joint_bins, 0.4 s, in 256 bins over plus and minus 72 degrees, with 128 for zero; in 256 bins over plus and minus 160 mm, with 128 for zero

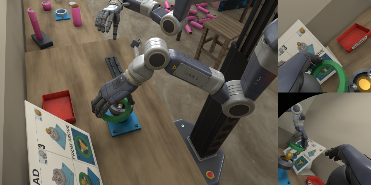R joints 46 15 11 74 82 -115 -86, 391 -291 213, 31 69 -65, 43 51 74, 96, tips 15 -12 123, 21 106 124, 4 106 125, -13 107 122, -28 104 102. L joints -25 12 0 103 -12 -80 19, 471 60 184, -1 0 -100, -100 7 1, 96, tips 15 12 123, 22 -107 124, 4 -106 125, -13 -102 122, -28 -99 105. Torso joints 728. Base. Camera 578 496 761, -26 -61 -75, -94 33 6

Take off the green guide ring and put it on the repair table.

128 128 128 128 128 128 128 255 128 128 128 128 128 128 128 128 128 128 128 128 128 128 128 153 118 141 127 181 132 41 236 128 128 128 128 128 128 128 128 128 128 128 128 128 128 128 128 128 128 128
